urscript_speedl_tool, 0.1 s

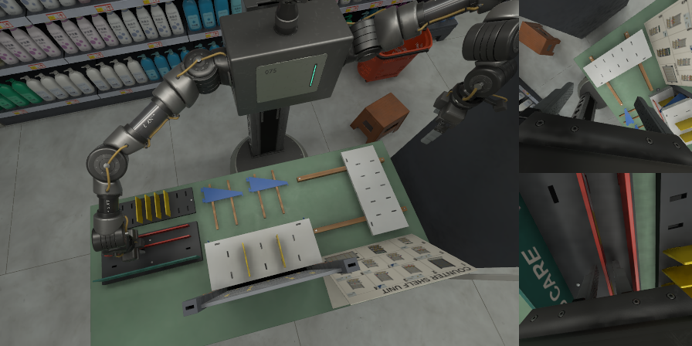R -489 1090 96, 0 100 0, -24 0 97, 26. L 516 681 417, 0 100 0, -52 0 -85, 110. Base. Camera 1109, -1 93 36, 100 1 0

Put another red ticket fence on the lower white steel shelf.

speedl(in_tool([-0.003, 0.002, -0.001, 0.00, 0.00, 0.00]), a=5) # right
rq_move(195) # right
speedl(in_tool([0.000, 0.000, 0.000, 0.00, 0.00, 0.00]), a=5) # left
rq_move(0) # left
set_base([0.000, 0.000, 0.00])
